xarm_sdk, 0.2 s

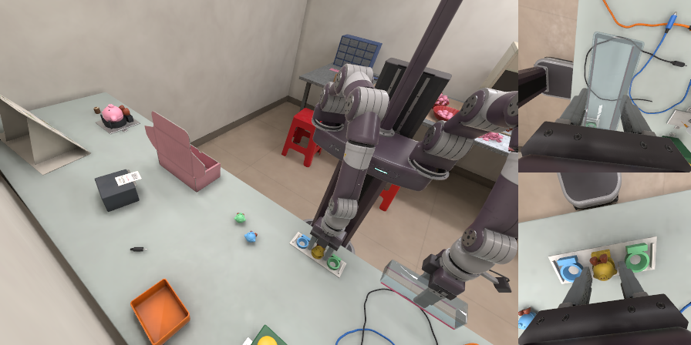R 421 34 32, 4 0 -100, -1 100 0, 48. L 429 305 152, 0 0 -100, 100 2 0, 58. Base. Camera 941 71 739, -64 -40 -66, -60 79 12
right.set_servo_cartesian([421.1, 33.7, 31.6, -179.8, 2.2, -179.6])
right.set_gripper_position(437)
left.set_servo_cartesian([428.9, 305.4, 152.2, -179.9, 0.1, 91.0])
left.set_gripper_position(525)
base.move(0.0, 0.0, 0.0)

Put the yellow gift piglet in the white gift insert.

right.set_servo_cartesian([421.1, 34.4, 38.2, -179.8, 2.2, -179.6])
left.set_servo_cartesian([429.0, 305.3, 152.3, -179.9, 0.1, 91.0])
left.set_gripper_position(437)
base.move(0.0, 0.1, 0.0)
